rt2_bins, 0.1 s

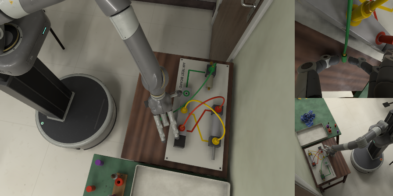R 693 -73 19, 20 -25 -95, 44 -84 31, 23, tips 0 -24 158, 30 122 159, 0 22 160, -30 119 162. Camera 714 -340 1008, -11 33 -94, 97 23 -3

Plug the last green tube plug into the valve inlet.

0 128 128 128 128 128 128 216 128 128 128 128 128 128 128 128 128 128 128 128
